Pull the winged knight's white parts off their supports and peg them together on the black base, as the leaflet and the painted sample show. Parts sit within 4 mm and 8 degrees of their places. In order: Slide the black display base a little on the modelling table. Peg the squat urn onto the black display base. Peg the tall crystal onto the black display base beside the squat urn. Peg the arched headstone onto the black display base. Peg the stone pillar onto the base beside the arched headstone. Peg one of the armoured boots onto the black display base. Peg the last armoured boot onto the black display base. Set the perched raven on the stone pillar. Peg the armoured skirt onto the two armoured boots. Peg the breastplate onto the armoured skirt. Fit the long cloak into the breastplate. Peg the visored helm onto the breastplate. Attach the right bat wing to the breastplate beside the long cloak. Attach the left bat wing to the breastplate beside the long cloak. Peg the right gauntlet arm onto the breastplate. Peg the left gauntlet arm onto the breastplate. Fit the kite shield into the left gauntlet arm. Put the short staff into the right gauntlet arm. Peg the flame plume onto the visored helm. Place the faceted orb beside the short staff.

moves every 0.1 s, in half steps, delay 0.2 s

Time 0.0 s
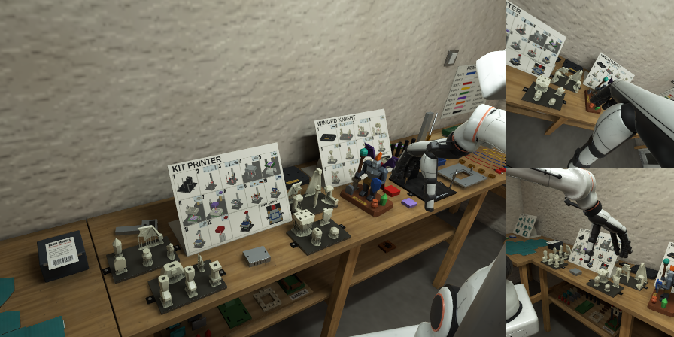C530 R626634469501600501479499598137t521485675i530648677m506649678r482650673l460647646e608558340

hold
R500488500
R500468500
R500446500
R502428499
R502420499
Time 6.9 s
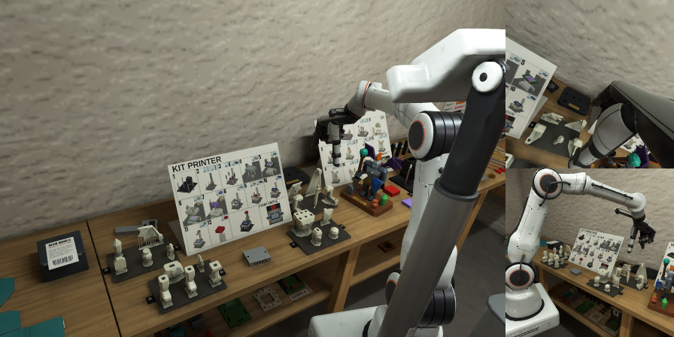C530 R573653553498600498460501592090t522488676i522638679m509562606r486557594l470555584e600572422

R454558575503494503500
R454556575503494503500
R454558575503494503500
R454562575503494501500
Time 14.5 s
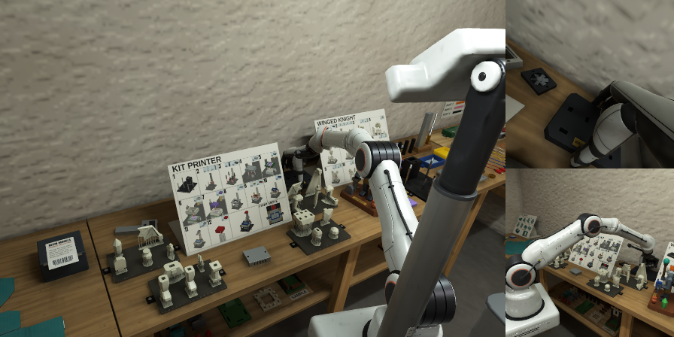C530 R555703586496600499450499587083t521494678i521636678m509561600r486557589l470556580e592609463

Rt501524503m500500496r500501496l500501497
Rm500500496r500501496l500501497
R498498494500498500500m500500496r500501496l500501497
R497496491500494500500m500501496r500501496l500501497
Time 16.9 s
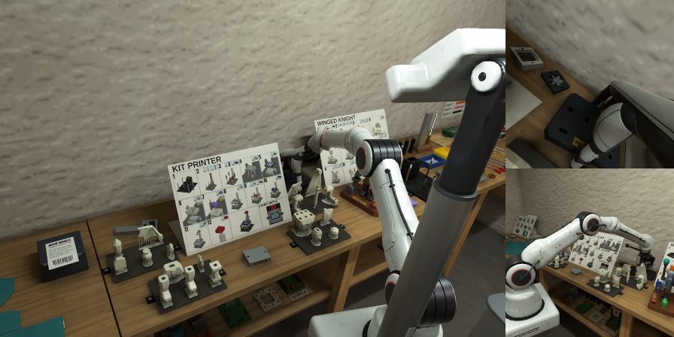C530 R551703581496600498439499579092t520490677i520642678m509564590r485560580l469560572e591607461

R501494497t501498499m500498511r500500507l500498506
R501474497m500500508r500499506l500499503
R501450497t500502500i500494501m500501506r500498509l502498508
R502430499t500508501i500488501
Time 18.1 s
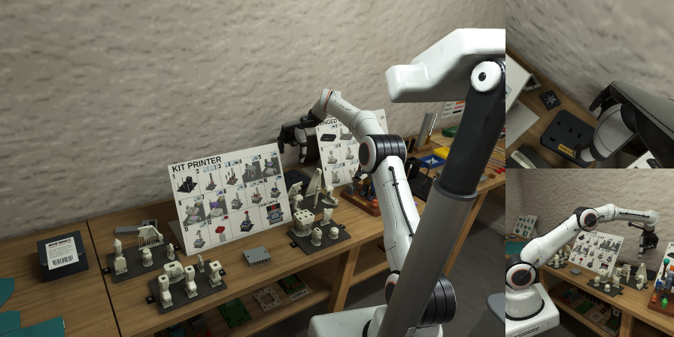C530 R552661578500600494438505578053t521514677i521615678m509562606r486557594l470555585e591601457

R498438408492496494500t500509500i500487500
R498462395491496492500t500510500i500487500
R499478391489496493500t500510500i500494500
R498488389489496493500t500511500i500496500
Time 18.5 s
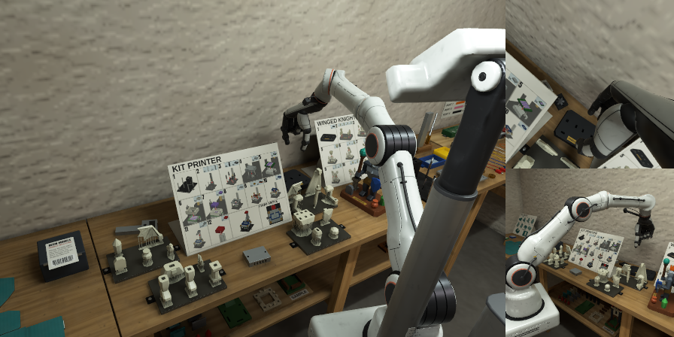C530 R551648562504599490436510576037t521524677i521601678m509562605r486557594l470555585e592585442

R497492387489496493500t500502499i500495499
R497494385491496492500t501508498i501488497m500500497r500501497l500501498
R497494385490498491500t500504500i500499500m500499500r500501500l501500500
R493492386492498490500t500507499i500496499m500500499r500500499l501500500
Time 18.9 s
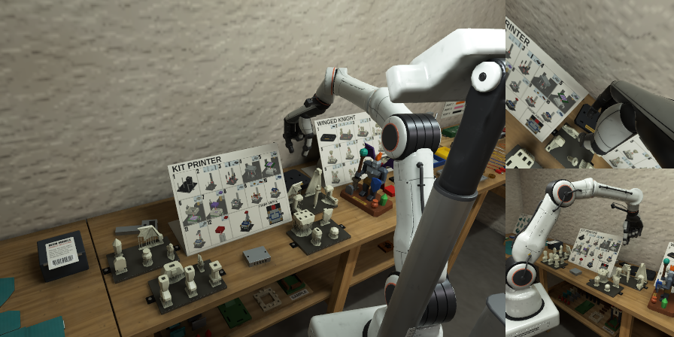C530 R551646538509598484435518574023t521533676i522593678m509562605r486557594l470555584e593573424

R489492386496500489500t500498501i499506501m500500502r500499501l500500501
R480490386496500489500t500500501
R471488389495500487500t500499501r500500501
R461486393497500486500
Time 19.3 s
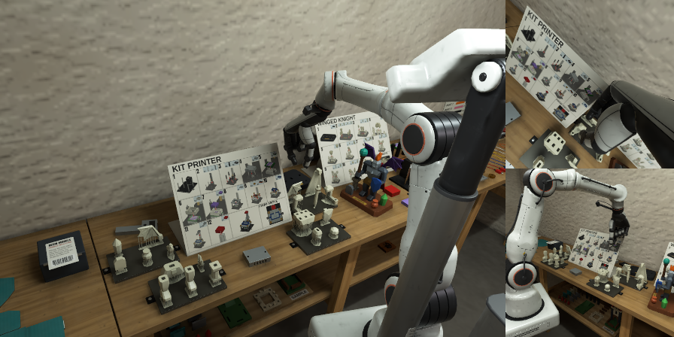C530 R548644511516597482437524574019t521537677i522593678m509562605r486557593l469556584e596566404

R454484395498500488500
R445482400498500488500
R438482405498500488500
R433482409501500489500
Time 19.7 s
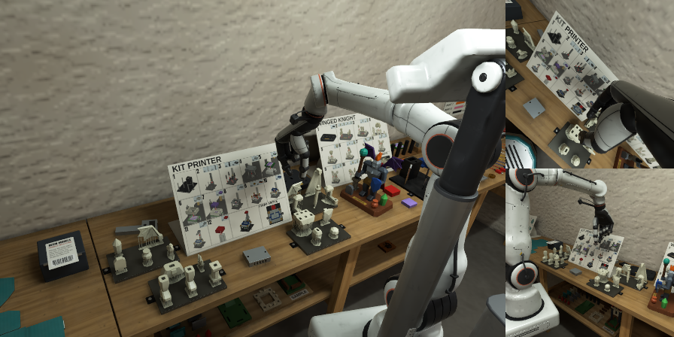C530 R541641492524595482440529574019t521538677i522594678m509562606r486557594l469556584e599564391

R429480410504502492500
R428478413506502494500
R428478413509502495500
R423480416509502495500
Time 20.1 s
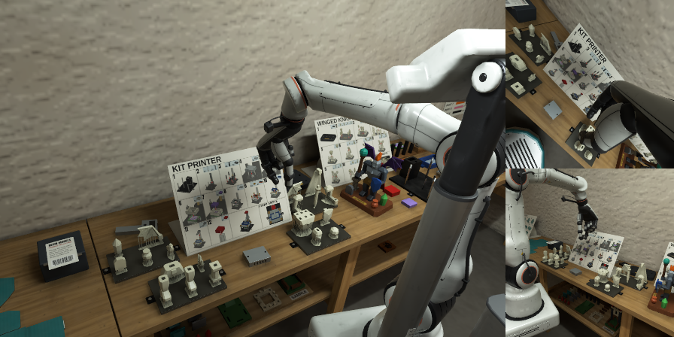C530 R526636473531594484443531576019t521538677i522594678m509562606r486557594l469556584e602564386

R419480424507502496500
R410482435507502496500
R405484446507502496500
R397486459508504497500
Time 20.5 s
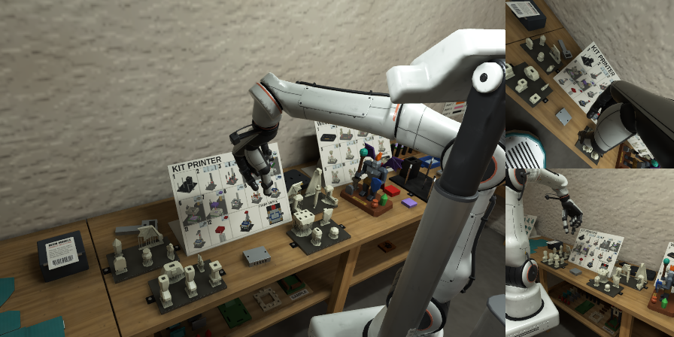C530 R509632456534594491445527579019t521538677i522594678m509562606r486557594l469556584e598564388

R394488473508502497500
R392490488508502499500
R392492499510502503500
R393492509508500506500
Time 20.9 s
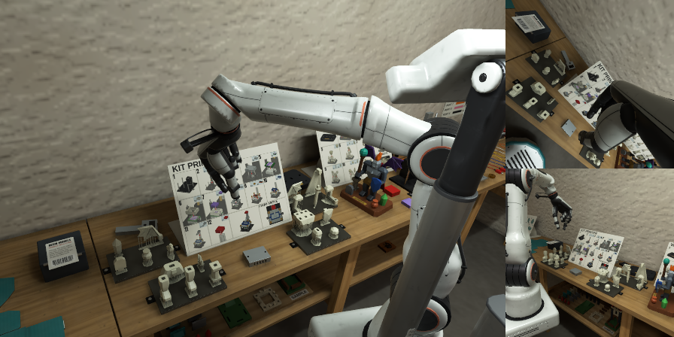C530 R486629448537593497448523582019t521538677i522594678m509562606r486557594l469556584e579567393

R393492513508500506500
R391494516510500505500
R395500515511500507500
R401510515508500506500
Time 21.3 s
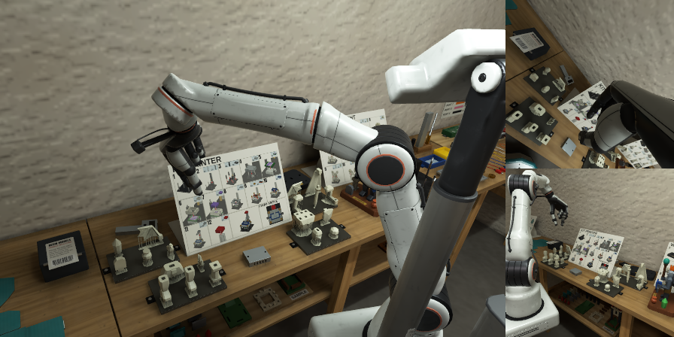C530 R459626450535594504449515584019t521538677i522594678m509562606r486557594l469556584e557577397

R412520513508500506500
R420542513508500506500
R428566512510500505500
R444588510510500505500
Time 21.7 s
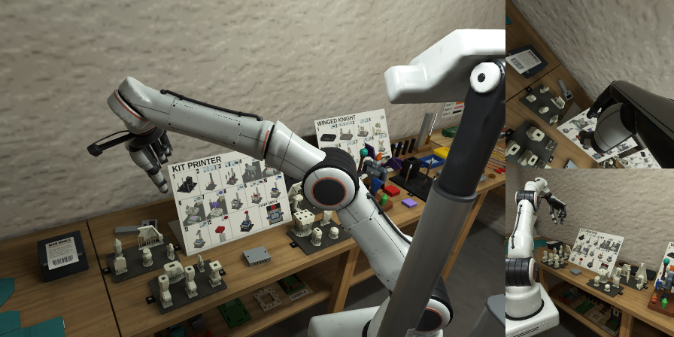C530 R439631453532594510449508586019t521538677i522594678m509562606r486557594l469556584e538593399

R467602507508500506500
R487608505508500506500
R496612501508500506500
R502612499508500504500
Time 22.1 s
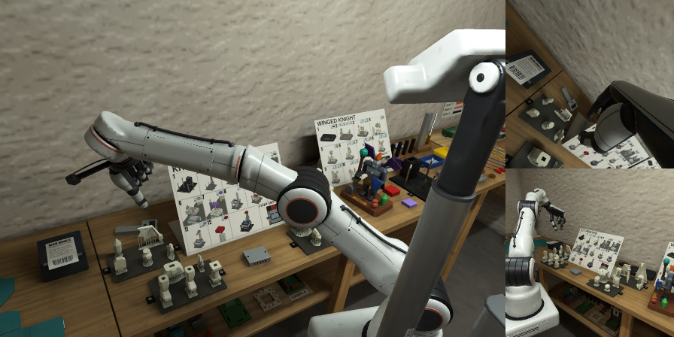C530 R430652454530594516449501586019t521538677i522594678m509562606r486557594l469556584e534598398

R504608501508500504500
R505596502506500504500
R504580501503500503500
R503558501503500503500
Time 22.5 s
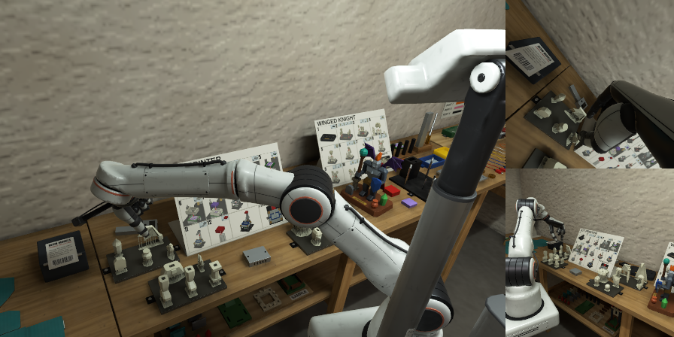C530 R429673454528594521450496586019t521538677i522594678m509562606r486557594l469556584e534597397

R503538501
R503518501
R504506501
hold
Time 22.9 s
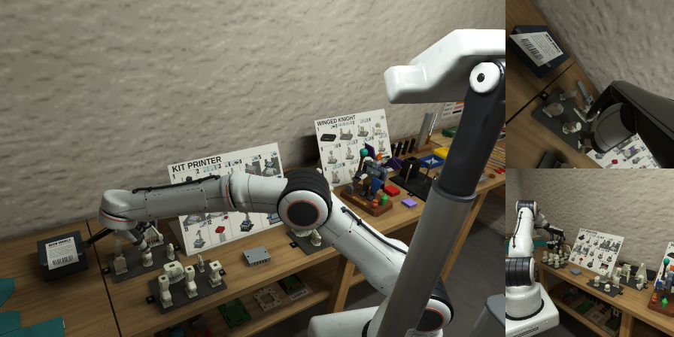C530 R429685454527594522450494586019t521538677i522594678m509562606r486557594l469556584e532599397

R502498499
hold
R502510499
R504526499
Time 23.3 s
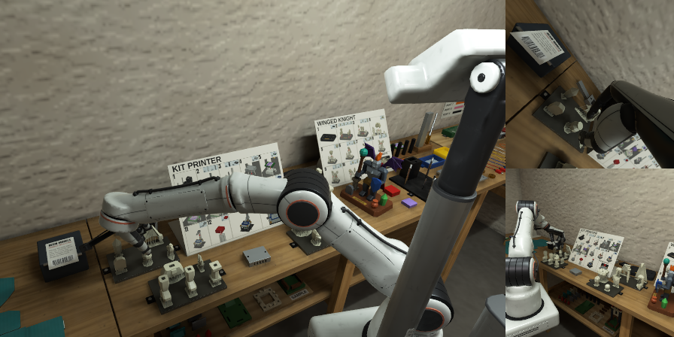C530 R429685454527594522450494586019t521538677i522594678m509562606r486557594l469556584e532599397

R503538497
R503538497
R504526499
R504512499
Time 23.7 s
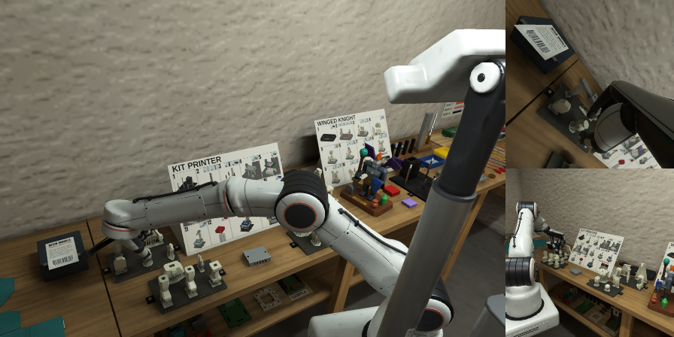C530 R429692454527594522450494586019t521538677i522594678m509562606r486557594l469556584e531601397

hold
hold
Rt500505500i500498500
Rt500507500i500496500
Ri500496500
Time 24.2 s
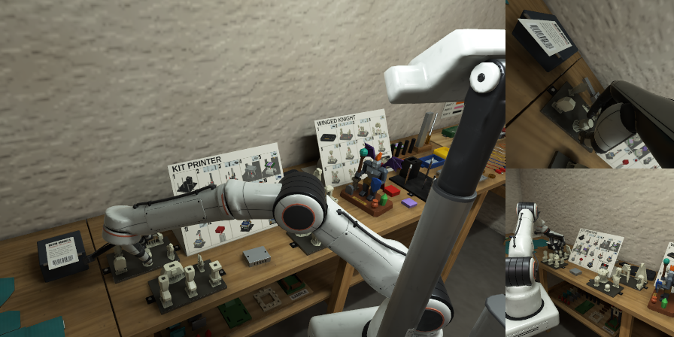C530 R430694454527594522450494586019t521538677i522594678m509562606r486557594l469556584e531601397

Rt500505500i500496500
Rt500505500i500496500
Rt500505500i499500500
Rt500505500i500501500
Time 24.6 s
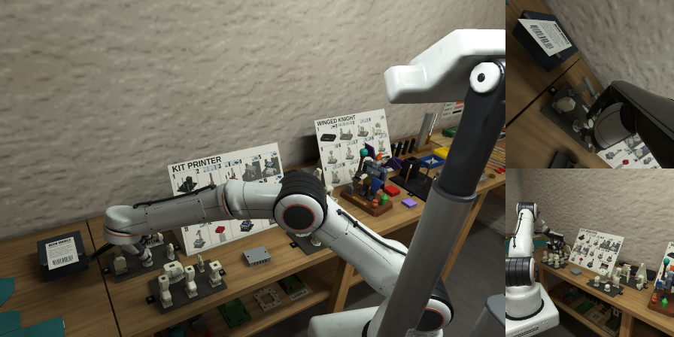C530 R430694454527594522450494586008t522547677i522590678m509562606r486557594l469556584e531601397

Rt500504498i501494498m500500499r500500499
R503498501t501510496i502487496m500500496r500500496l501500497
Rt501515495i502482495m500499495l501501496
Rt500510497i501490498m500500495r500500496
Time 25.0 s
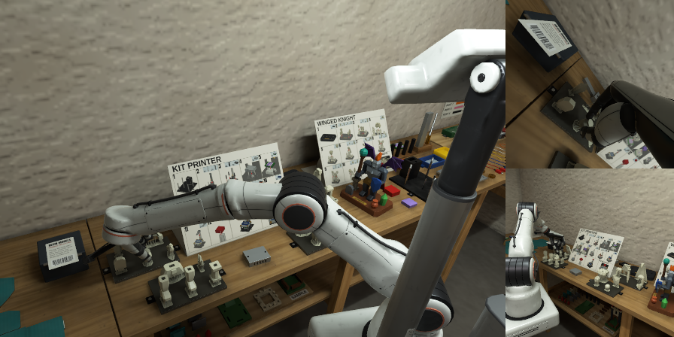C530 R430694454527594522450494586005t522549676i522589677m509562604r486557592l470556584e531601397

Rt500505499i500496500m500500495r500500496l500501497
Rm500500496r500501497l500500497
hold
hold
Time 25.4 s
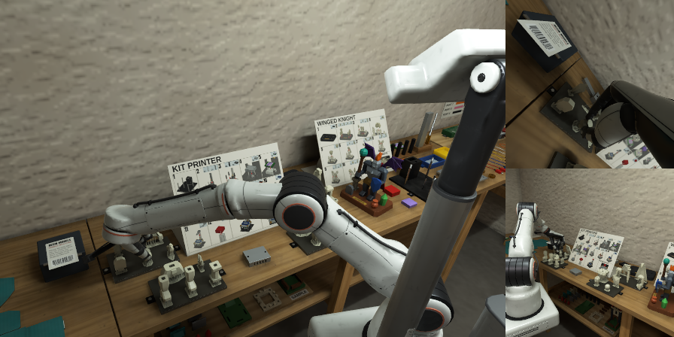C530 R429693454527594522450494586004t521549676i522587678m509562598r486557587l470557579e531601397

R502486499
R502470499
R502456499t501506498i501494498m500500501l501500501
R504456499t501507498i501493498m499500500l501500500
R502472499t501508498i501492498m500501498r500501497l500501498
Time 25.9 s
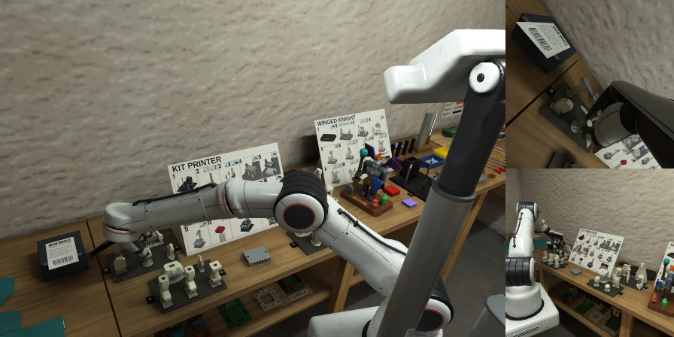C530 R429688454527594522450494586003t521550676i522587678m509562597r486558587l470557578e532599397

R502490499t501507498i501493498m500500496r500501496l500501497
Rm500500496r500501496l500501497
Rm500500496r500501496l500501497
Rm500501496
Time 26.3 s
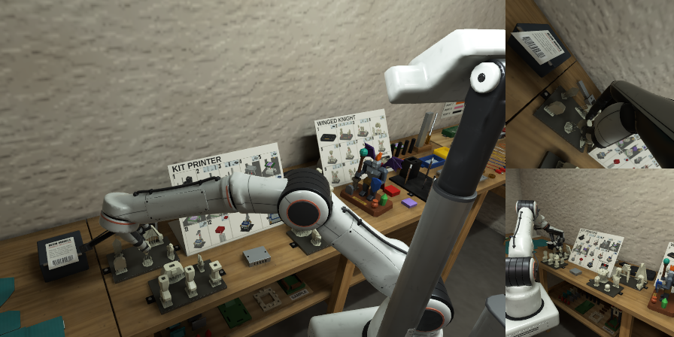C530 R429685454527594522450494586003t522551676i522586678m509562594r486559583l469558575e533599397

Rr499502498l500501498
R515494501
R537488502
R565484503
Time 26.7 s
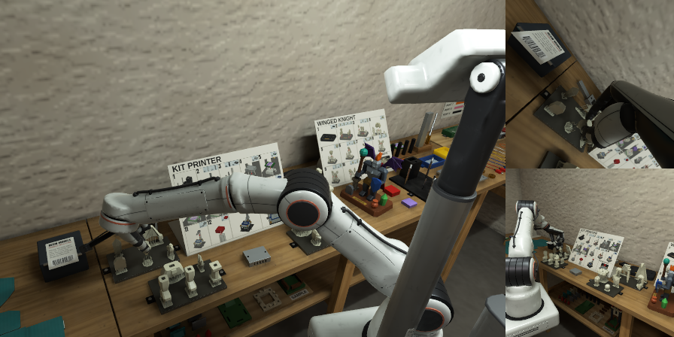C530 R430685454527594522450494586003t522551676i522586678m509563590r486560580l469559573e533598397

R590484503t501508498i501492498m500501499r500501499
R605488504500498500500t501507498i501493498
R612490506t501509498i501492498
R615492508t501510497i501490497
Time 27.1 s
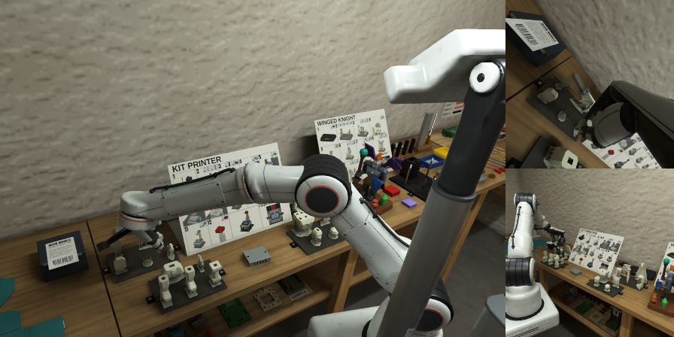C530 R448682455526594523449493586003t522551676i522586678m509564589r486561580l469559572e547584396

R613492510501500497500t502512497i502488497
R611492517t501513496i502486496
R610490524499500498500t502515495i503485495
R608490533499498498500t502516495i503484495
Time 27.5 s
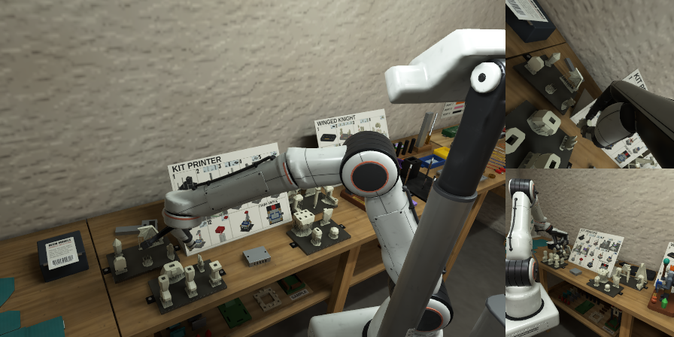C530 R469681457525594524448493585003t522551676i522586678m510564589r486561580l469559572e566572395

R603490541i502484495
R598490551501500497500
R594488559501500497500
R590488565501500497500
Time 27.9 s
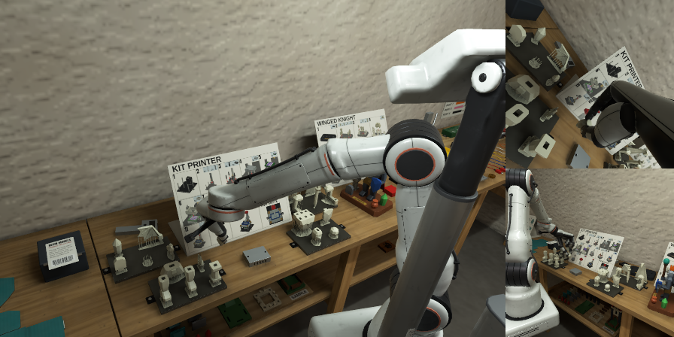C530 R492679465525594524447493584002t522551676i522586678m510564589r486561580l469559572e583566393

R587486570501498497500
R585486575
R581486576504500499500
R581488576504500499500
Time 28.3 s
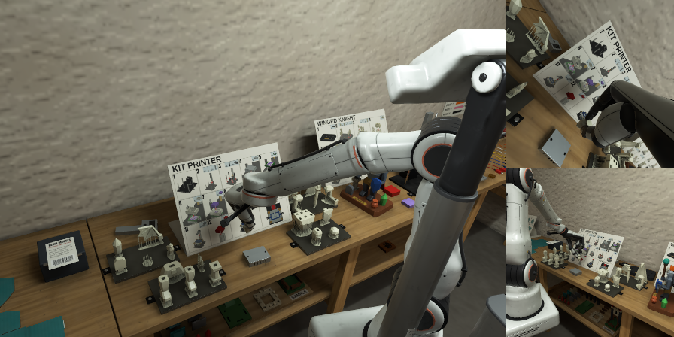C530 R511677479526594524445493584002t522551676i522586678m510564589r486561580l469559572e593565392

R583488577504498499500
R581486578
R581486578504498499500
R578486579
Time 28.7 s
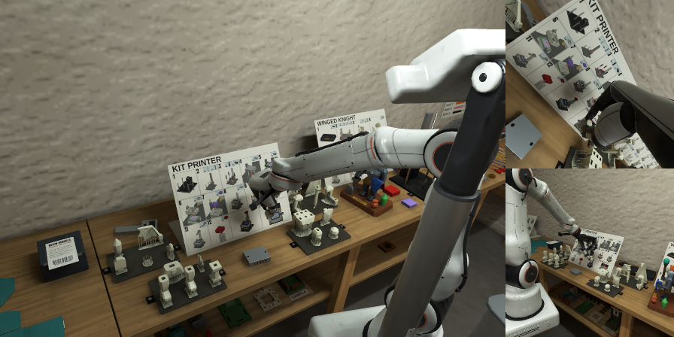C530 R528675496526593526445492583002t522551676i522586678m510564589r486561580l469559572e597564391

R575486582
R570486588502498499500
R564488590
R558488595504498499500
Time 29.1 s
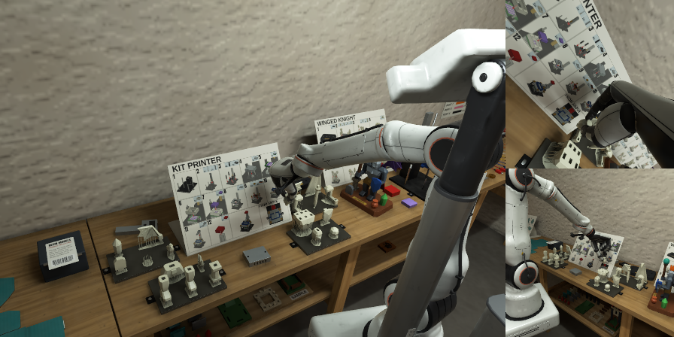C530 R547672516526593527443492582002t522552676i522586678m510564589r486561580l469559572e597565395

R552488598
R547488602504498499500
R540488605
R534490607
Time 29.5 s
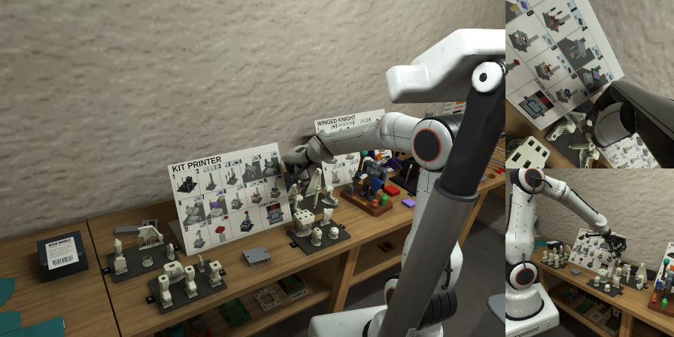C530 R557671535526592528443492581002t522551676i522586678m510564589r486561580l469559572e595567407

R532492607504498499500
R530500606
R528508607504498501500
R525526597
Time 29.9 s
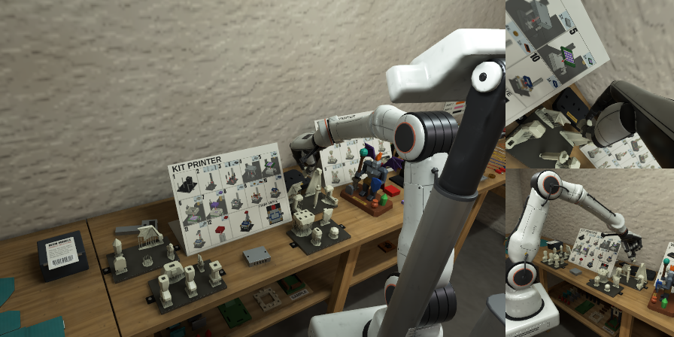C530 R565669558527592529442492581002t522552676i522586678m510564589r486561580l469559572e593573424

R521548586504498501500
R514564567
R508570542
R502560518504498501500
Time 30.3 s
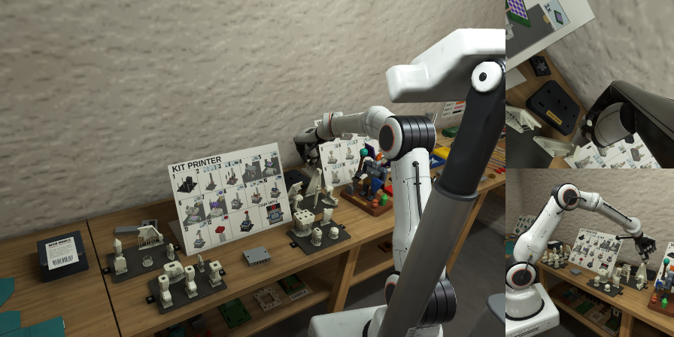C530 R571677578527592529441492580002t522552676i522586678m510564589r486561580l469559572e593584441

R498542505
R496524499
R496510499t501510497i502489496
Rt500505499i501493498m500500499
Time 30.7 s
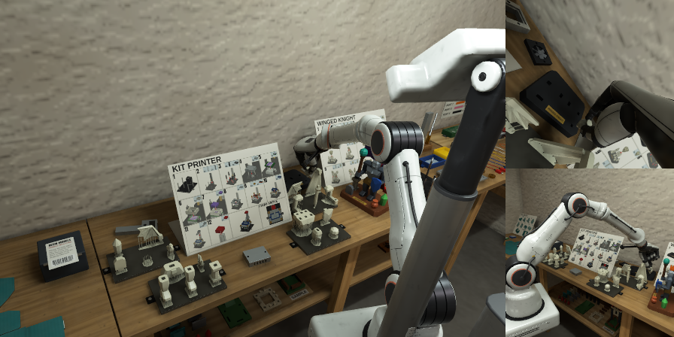C530 R572688583526591531441491580002t522552676i522586678m510564589r486561580l469559572e593588446

hold
Ri501493498
Rt501507498
hold
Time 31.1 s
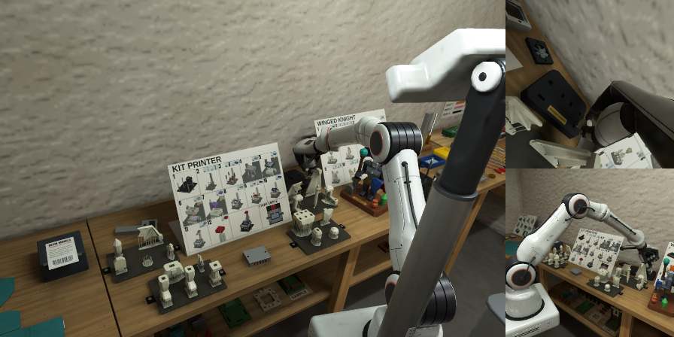C530 R571689583526591531440490580004t522550677i522586678m510564588r486561580l469559572e593588446

R499504498
R499510498
R499510498
R501506497
R499502498
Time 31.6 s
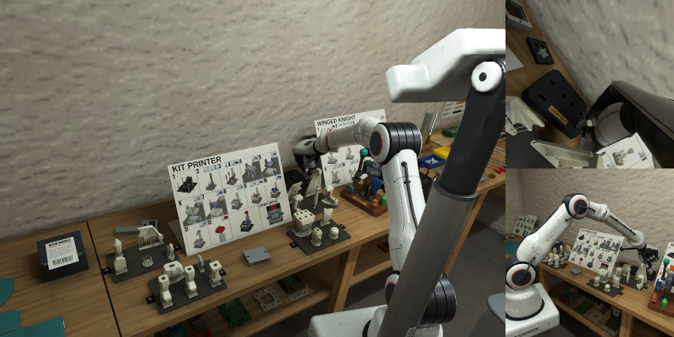C530 R571691583526591531440490580004t522550676i522586678m510564588r486561580l469559572e592589447

hold
R499502498
R501502496500498500500
R502502495498492501500t501508498m500500501
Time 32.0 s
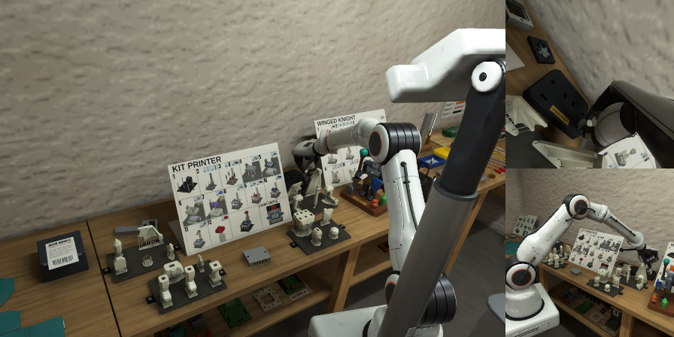C530 R571691583526591531440490580003t522551676i522586678m510564588r486561580l469559572e592589447

R505502496500486500500t501509497i501491497
R506502498500490500500t502511497i502489497
Rt502512496i502487496
R504504501498506501500t502514496i502485496
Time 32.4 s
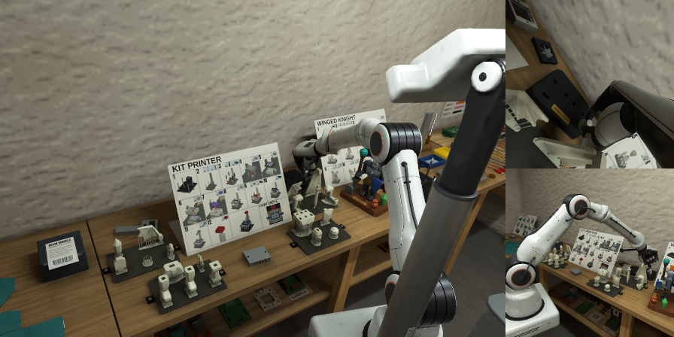C530 R571691583525591533435490576003t522551676i522586678m510564589r486561580l469559572e593589447

R503504501500514500500t502515495i502483495
R500504500500518500500
R500504500500518500500
R500504500500512500500
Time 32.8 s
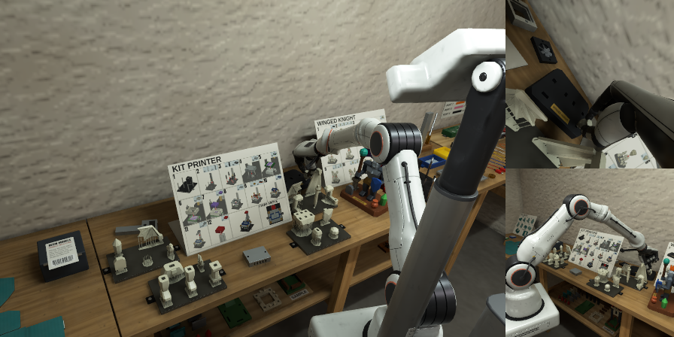C530 R571691583526592530442490580002t522552676i522586678m510564589r486561580l469559572e592589447

R499504498499504498500
R501506496499494498500
R502506495500486500500
R505506496
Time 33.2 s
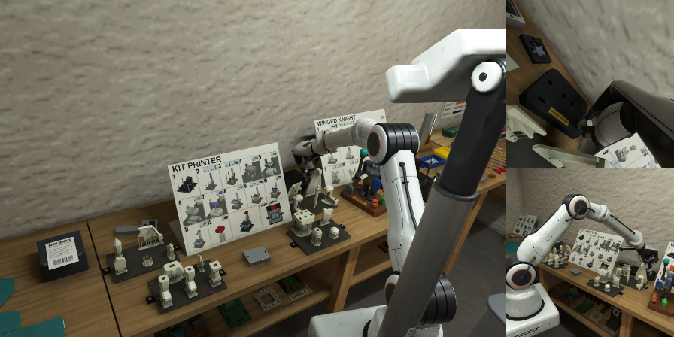C530 R570691583528591530444490582002t521552676i522585678m510564589r486561580l469559572e591589447

R504506499500496500500
hold
hold
R501498497498500501500
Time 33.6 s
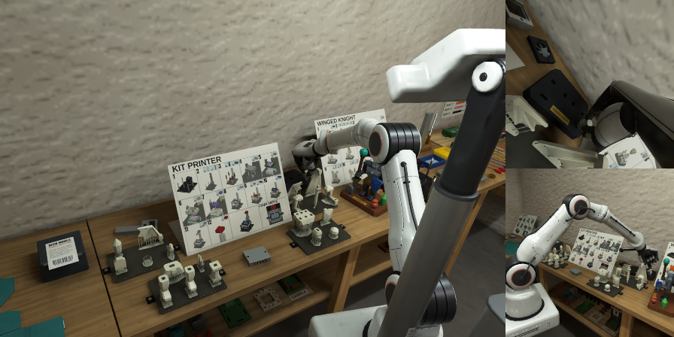C530 R571691583527591532440490579002t522552676i522585678m510564589r486561580l469559572e592589447

R499492498
R502490499494498502500
R504492499493494504500t502510497i502489496
Rt501508498i501491497
